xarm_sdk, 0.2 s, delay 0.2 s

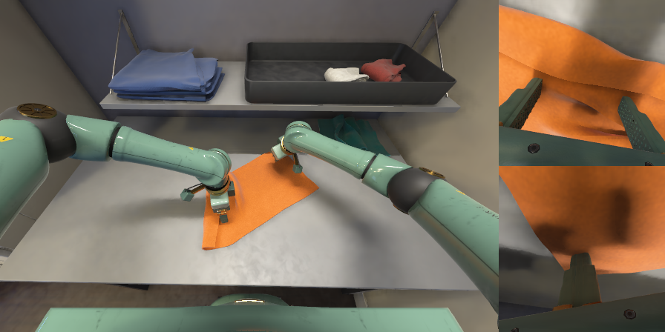R 631 -127 22, 46 7 -89, -45 88 -16, 0. L 408 88 19, -1 0 -100, 98 20 -1, 88. Base. Head 0 52. Camera 141 0 569, 62 0 -78, 0 -100 0
right.set_servo_cartesian([631.1, -127.2, 22.1, -169.8, 25.9, -148.7])
right.set_gripper_position(0)
left.set_servo_cartesian([408.0, 87.7, 19.2, -179.5, -0.1, 101.5])
left.set_gripper_position(683)
base.move(0.0, 0.0, 0.0)
head.move(0.0, 51.6)

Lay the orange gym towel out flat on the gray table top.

right.set_servo_cartesian([630.7, -127.3, 15.6, -169.8, 25.9, -148.8])
left.set_servo_cartesian([407.6, 87.5, 14.5, -179.6, 0.0, 101.5])
head.move(0.1, 51.6)
